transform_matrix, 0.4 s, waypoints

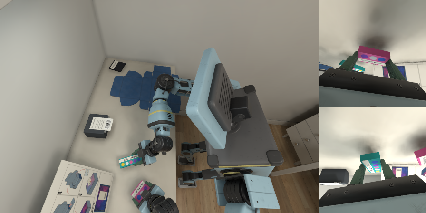R 518 111 58, 59 17 -79, -37 93 -7, 45. L 470 260 56, 45 -32 -84, 58 81 0, 78. Base. Camera 470 298 863, -7 -55 -83, -99 -5 11
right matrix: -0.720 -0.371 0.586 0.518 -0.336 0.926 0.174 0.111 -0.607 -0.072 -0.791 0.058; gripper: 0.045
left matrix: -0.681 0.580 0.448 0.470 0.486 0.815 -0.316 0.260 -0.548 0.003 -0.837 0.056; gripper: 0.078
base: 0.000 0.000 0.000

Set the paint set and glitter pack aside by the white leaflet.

right matrix: -0.719 -0.369 0.589 0.517 -0.331 0.927 0.176 0.118 -0.610 -0.069 -0.789 0.052; gripper: 0.036
left matrix: -0.681 0.579 0.449 0.470 0.485 0.815 -0.316 0.260 -0.549 0.003 -0.836 0.051; gripper: 0.068
